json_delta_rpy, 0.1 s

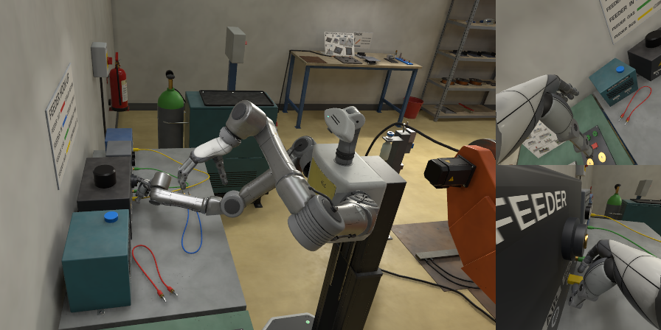R 794 -516 912, 53 -6 -85, -7 -100 2, 14, tips 16 29 122, 18 72 124, 7 47 76, -11 44 68. L 579 142 1406, 0 0 -100, -100 0 0, 104, tips 9 10 133, 25 -112 135, 6 -113 135, -11 -113 131. Base. Camera 740 1125 2019, -25 -84 -48, -97 23 9

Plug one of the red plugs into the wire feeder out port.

{"right": {"position": {"x": -9.7, "y": 3.9, "z": 10.5}, "rotation": {"roll": 0.0, "pitch": 0.0, "yaw": 0.9}}}
